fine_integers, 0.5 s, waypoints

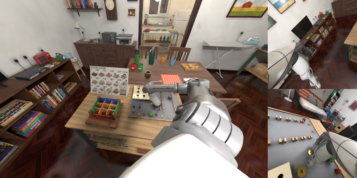R 348 -545 18, 0 0 -100, -99 15 0, 7, tips 17 35 122, 18 68 124, 7 47 72, -12 41 66. L 353 418 492, -1 0 -100, -97 -26 1, 104, tips 9 10 133, 25 -112 135, 6 -113 135, -11 -113 131. Base. Head -42 42. Camera 115 -56 719, 55 -50 -67, -67 -74 0
34809,-54541,1754,20416,-23854,-7,666,1706,3455,12193,1831,6760,12355,695,4721,7155,-1151,4126,6647,35297,41846,49225,24875,-19130,-72,10370,877,991,13309,2490,-11246,13485,648,-11256,13531,-1138,-11320,13130,0,0,0,-7333,7345

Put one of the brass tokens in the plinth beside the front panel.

34810,-54534,3630,20423,-23854,-16,0,1771,3851,12109,1891,6381,12224,692,4719,7204,-1150,4124,6658,35280,41843,49238,24870,-19126,-56,10370,877,990,13309,2491,-11247,13484,648,-11254,13532,-1139,-11320,13130,3,-2,-1,-7329,7344
